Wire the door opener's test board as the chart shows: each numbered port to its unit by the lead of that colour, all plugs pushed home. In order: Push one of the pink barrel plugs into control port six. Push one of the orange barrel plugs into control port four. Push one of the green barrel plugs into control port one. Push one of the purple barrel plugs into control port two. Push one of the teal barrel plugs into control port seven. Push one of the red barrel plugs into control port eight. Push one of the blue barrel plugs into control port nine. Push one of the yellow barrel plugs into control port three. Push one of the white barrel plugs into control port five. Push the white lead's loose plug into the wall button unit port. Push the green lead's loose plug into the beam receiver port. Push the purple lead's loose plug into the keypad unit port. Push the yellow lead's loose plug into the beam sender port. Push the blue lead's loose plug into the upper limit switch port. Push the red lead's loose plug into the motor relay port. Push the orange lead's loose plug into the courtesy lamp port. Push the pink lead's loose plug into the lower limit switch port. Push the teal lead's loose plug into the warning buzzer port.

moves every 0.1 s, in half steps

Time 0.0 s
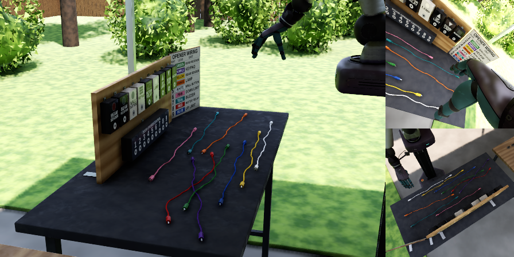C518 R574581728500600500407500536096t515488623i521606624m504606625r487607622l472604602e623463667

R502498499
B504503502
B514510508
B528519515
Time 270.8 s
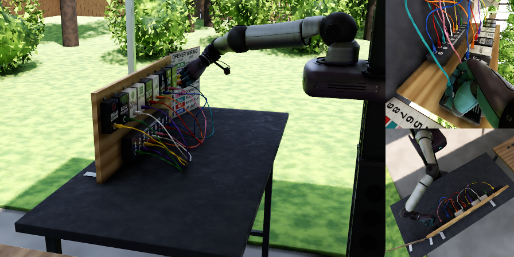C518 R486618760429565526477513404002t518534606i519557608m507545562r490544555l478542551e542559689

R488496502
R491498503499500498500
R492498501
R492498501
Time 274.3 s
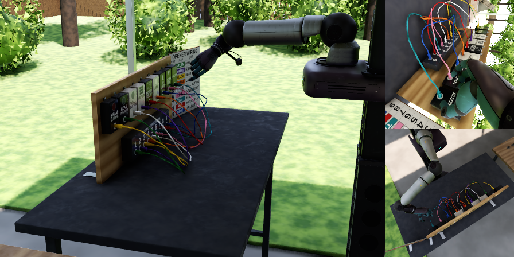C518 R501607756429565526477514404041t514508617i515586618m507543574r490540566l478539558e538553683

R630474465500498500500
R629474463
R627476463e514402516
R620476466e525382527
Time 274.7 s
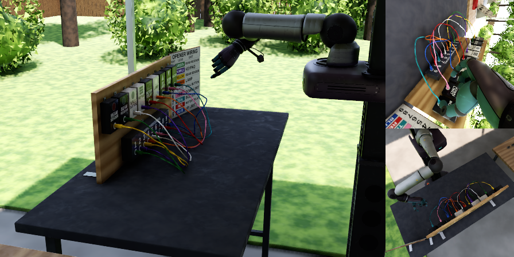C518 R523603749429565527477514404041t515509618i515586618m507543574r490540566l479539559e537543682

R600478471e530392529
R577486478e525432523
R545492488e516462513
R521496494
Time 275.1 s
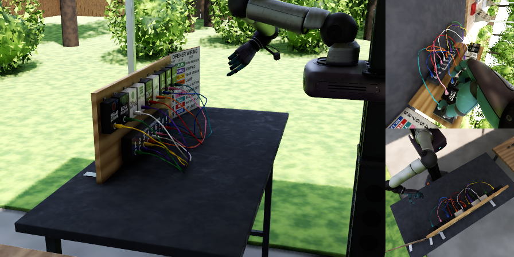C518 R538600745429565526477514404041t515509618i515586618m507543574r490540566l479539559e542527686

R508498497
hold
hold
hold
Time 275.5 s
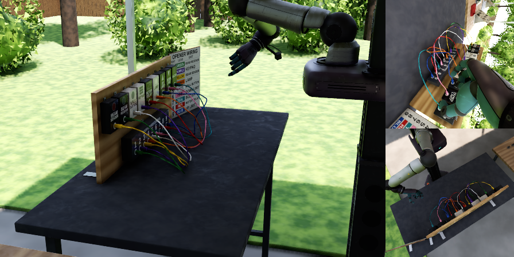C518 R538600745429566526478514404041t515509618i515586618m507543574r490540566l479539559e542527687

hold
hold
hold
hold
